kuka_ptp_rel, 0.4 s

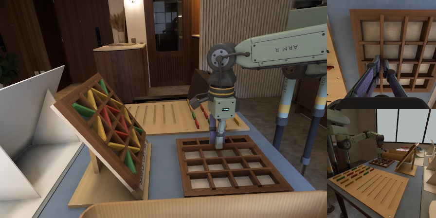R joints -74 108 89 124 74 80 -31, 616 70 38, 0 0 -100, 31 95 0, 7. Torso joints 589. Base. Camera 915 489 354, -28 -88 -38, -94 33 -5

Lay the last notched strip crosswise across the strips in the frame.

PTP_REL {A1 0.07, A2 -0.01, A3 0.07, A4 -0.02, A5 0.05, A6 0.02, A7 0.10}
GRIP(21.2)
